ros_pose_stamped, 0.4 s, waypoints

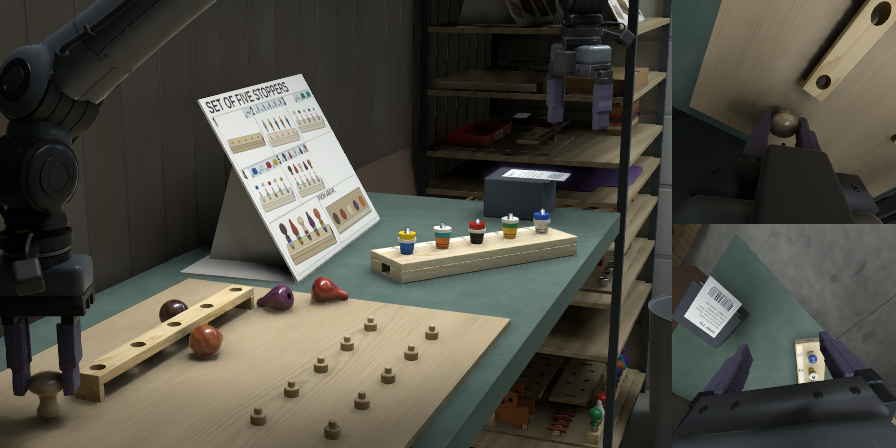R 359 -331 202, 0 0 -100, -96 27 0, 94. L 345 714 51, 0 0 -100, -74 -68 0, 38. Base. Camera -518 1230 439, 66 -72 -23, -74 -67 -1
right_pose: {position: {x: 0.3594, y: -0.3309, z: 0.2016}, orientation: {x: 0.606, y: -0.795, z: 0.000, w: 0.001}}
right_gripper: {position: 0.0940}
left_pose: {position: {x: 0.3447, y: 0.7145, z: 0.0513}, orientation: {x: 0.915, y: -0.402, z: -0.001, w: 0.000}}
left_gripper: {position: 0.0377}
base: {forward: 0.0000, left: 0.0000, turn_left: 0.000}

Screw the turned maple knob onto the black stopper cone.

right_pose: {position: {x: 0.3594, y: -0.3301, z: 0.2015}, orientation: {x: 0.606, y: -0.795, z: 0.000, w: 0.001}}
left_pose: {position: {x: 0.3471, y: 0.6698, z: 0.0980}, orientation: {x: 0.922, y: -0.388, z: -0.002, w: 0.002}}
left_gripper: {position: 0.0000}
base: {forward: -0.0001, left: -0.0003, turn_left: 0.000}
